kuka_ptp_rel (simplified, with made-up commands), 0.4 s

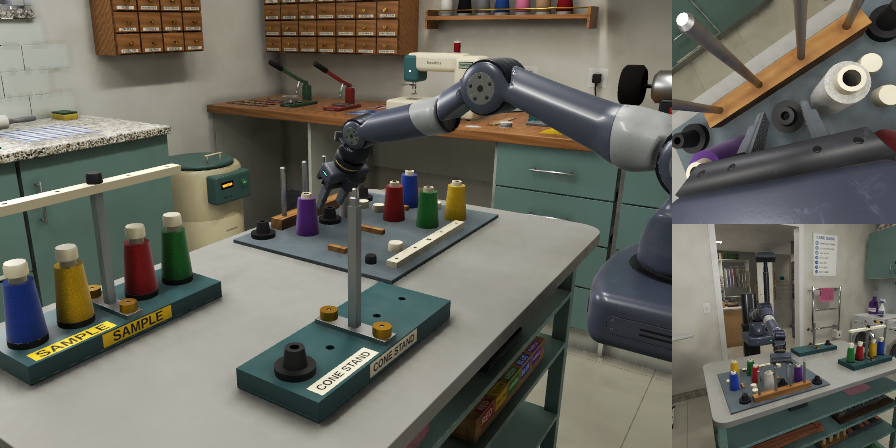R joints 8 81 24 -8 42 13, 845 -128 861, 53 -17 -83, -29 -96 1, 49. Torso joints 522. Base. Camera -34 1047 1274, 56 -77 -31, -81 -59 -1

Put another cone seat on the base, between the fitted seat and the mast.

PTP_REL {A1 0.02, A2 2.34, A3 -1.15, A4 -0.18, A5 -1.19, A6 0.24}
